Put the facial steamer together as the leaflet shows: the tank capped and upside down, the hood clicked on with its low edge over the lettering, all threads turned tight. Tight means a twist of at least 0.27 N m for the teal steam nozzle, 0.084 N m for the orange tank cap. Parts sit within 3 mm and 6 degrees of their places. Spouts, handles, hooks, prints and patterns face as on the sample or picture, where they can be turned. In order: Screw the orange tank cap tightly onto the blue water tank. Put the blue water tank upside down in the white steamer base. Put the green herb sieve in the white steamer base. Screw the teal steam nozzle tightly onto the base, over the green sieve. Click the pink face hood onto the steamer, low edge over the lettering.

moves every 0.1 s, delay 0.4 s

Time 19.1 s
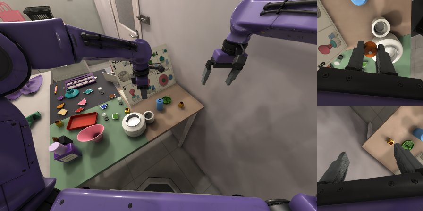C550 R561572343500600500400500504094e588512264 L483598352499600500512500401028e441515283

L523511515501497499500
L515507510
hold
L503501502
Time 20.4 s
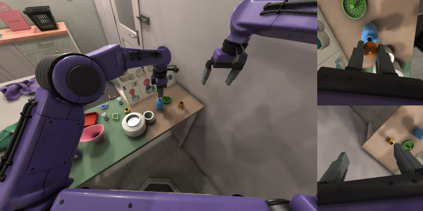C550 R561572343500600500400500504094e587512264 L502608364500600500519500402028e457531296

L499521500
L499517500
L500513500500500500500
L500509500
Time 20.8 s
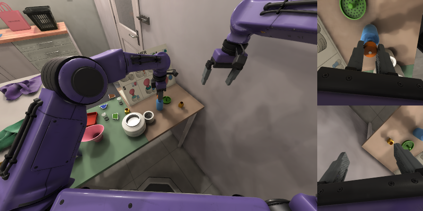C550 R561572343500600500400500504094e587512263 L502615364500600500520500402028e458533297

L500507500
hold
hold
hold
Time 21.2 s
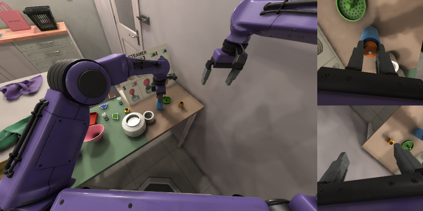C550 R561572343500600500400500504094e587512263 L502620364500600500519500402028e458535298

L500505500499505500500
L499505500500513500500
L500505500500526500500
L499505500499538500500
L500505500499550500500e485509510
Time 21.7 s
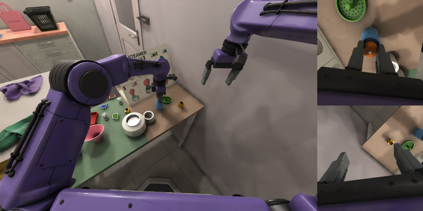C550 R561572343500600500400500504094e587512264 L502620364500600500519500402028e459536299

L500505500499559500500
L500505501499565500500
L500505501499568500500
L500505501499569500500
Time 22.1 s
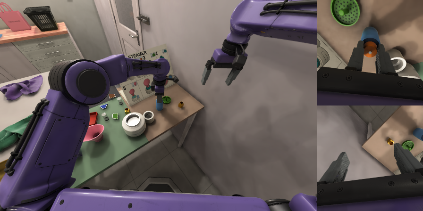C550 R561572343500600500400500504094e587512264 L502620364500600500492500400028e457536299

L500505501499569500500e484514510
L500505501499569500500e484516510
L500505501499569499500e484516510
L500505500499569499500e486516509
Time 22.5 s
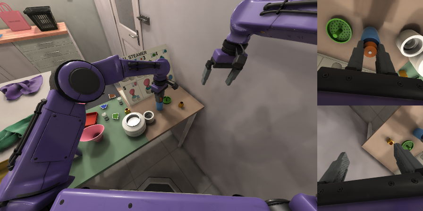C550 R561572343500600500400500504094e588512264 L502620365500600500430500428028e453539302

R500500501 L500505500499569500500e488516508
L501505500499569500500e489517508
L501505500499569500500e490517508
L501505500499569500500e490517507
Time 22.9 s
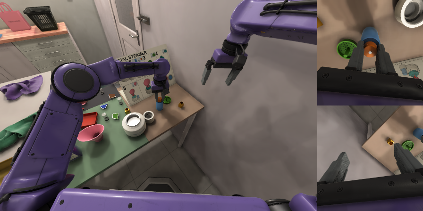C550 R561572343500600500400500504094e588512264 L502620365500600499400500495028e448543305

L501505500499569500500e490517506
L501505500499569500500e490517505
L501505500499569500500e491517505
L501505500499569499500e491517505
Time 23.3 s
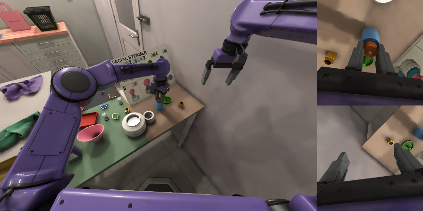C550 R561571343500600500400500504094e588512264 L502620364499600500423499564028e444547307

L500505500499568499500e491518505
L501505500499569499500e493518505
L500504499499569500500e492518504
L501504499499569500500e494518504
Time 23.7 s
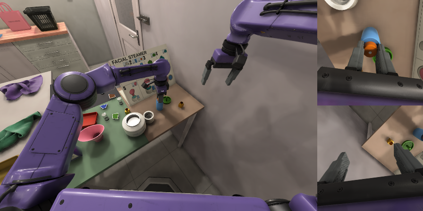C550 R561572343500600500400500504094e588512264 L502621364498600500487500599028e441552309

L501504499500569500500e493519504
L500504500499569500500
L500504500499569499500
L500504500499569499500
